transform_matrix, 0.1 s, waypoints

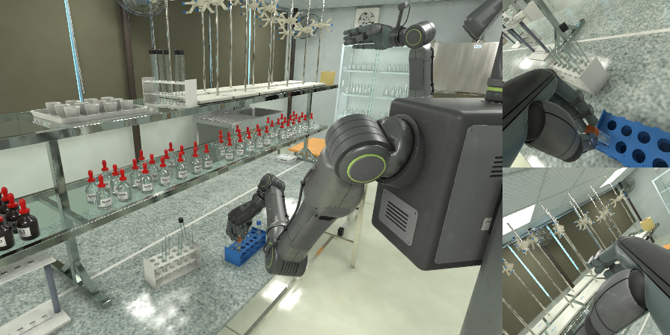R 726 7 860, 44 87 -24, 89 -39 25, 114, tips 18 -13 147, 25 124 148, 5 125 149, -15 125 145, -33 123 122. L 614 418 124, 5 2 -100, 9 -100 -2, 8, tips 17 -42 148, 28 -67 149, 7 -68 149, -12 -51 67, -26 -50 61. Camera -455 572 793, 93 -17 -33, -17 -99 2
right matrix: -0.124 0.889 0.441 0.726 0.320 -0.385 0.866 0.007 0.939 0.248 -0.236 0.860; gripper: 0.114; thumb: 0.018 -0.013 0.147; index: 0.025 0.124 0.148; middle: 0.005 0.125 0.149; ring: -0.015 0.125 0.145; little: -0.033 0.123 0.122
left matrix: 0.995 0.087 0.048 0.614 0.086 -0.996 0.019 0.418 0.049 -0.015 -0.999 0.124; gripper: 0.008; thumb: 0.017 -0.042 0.148; index: 0.028 -0.067 0.149; middle: 0.007 -0.068 0.149; ring: -0.012 -0.051 0.067; little: -0.026 -0.050 0.061

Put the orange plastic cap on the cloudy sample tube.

right matrix: -0.126 0.889 0.441 0.726 0.319 -0.385 0.866 0.007 0.939 0.250 -0.235 0.860
left matrix: 1.000 -0.009 -0.007 0.617 -0.009 -1.000 0.001 0.421 -0.007 -0.001 -1.000 0.116; gripper: 0.000; thumb: 0.018 -0.059 0.143; index: 0.027 -0.060 0.146; middle: 0.007 -0.061 0.146; little: -0.025 -0.050 0.061
